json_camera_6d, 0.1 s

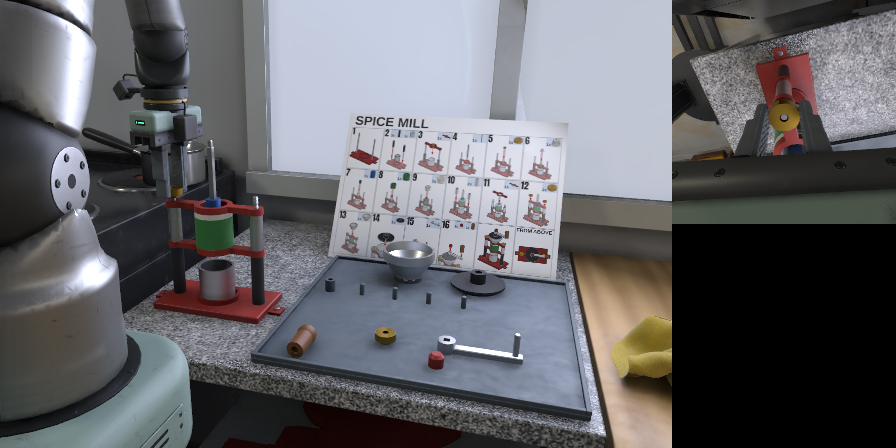R -255 -58 917, -1 95 31, 42 -27 87, 28. Camera 414, 1 -95 -30
{"arm": {"position": [-0.255, -0.058, 0.917], "rotation": [-0.908, -0.141, 0.394, 0.418, -0.274, 0.866], "gripper": 0.028}}

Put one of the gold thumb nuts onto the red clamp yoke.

{"arm": {"position": [-0.256, -0.056, 0.918], "rotation": [-0.672, -0.236, 0.702, 0.741, -0.199, 0.641], "gripper": 0.000}}
